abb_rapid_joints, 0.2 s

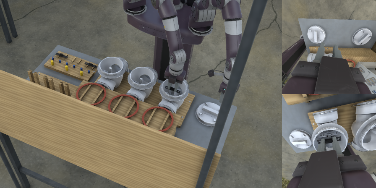R joints -50 48 21 74 0 38 50, 361 169 183, -1 -2 -100, 0 -100 2, 25. L joints 35 35 7 98 0 39 46, 408 434 282, 0 0 -100, 99 -17 0, 30. Torso joints 831. Base. Camera 1574 491 1559, -61 -25 -76, -41 91 3
T_ROB_R: MoveAbsJ [-49.9,47.9,21.1,73.9,0.1,38.1,49.6], vmax, fine, tool0;
T_ROB_R: g_MoveTo 24.9;
T_ROB_L: MoveAbsJ [35.0,35.0,7.5,98.4,-0.1,38.7,45.6], vmax, fine, tool0;
T_ROB_L: g_MoveTo 29.8;
Set_torso [831.2];
Set_base [0.0,0.0,0.0];

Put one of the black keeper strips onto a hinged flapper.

T_ROB_R: MoveAbsJ [-50.1,49.3,21.6,73.3,0.3,36.4,49.6], vmax, fine, tool0;
T_ROB_R: g_MoveTo 0.0;
T_ROB_L: MoveAbsJ [35.0,35.0,7.5,98.4,-0.1,38.8,45.5], vmax, fine, tool0;
Set_base [0.0,0.2,0.0];
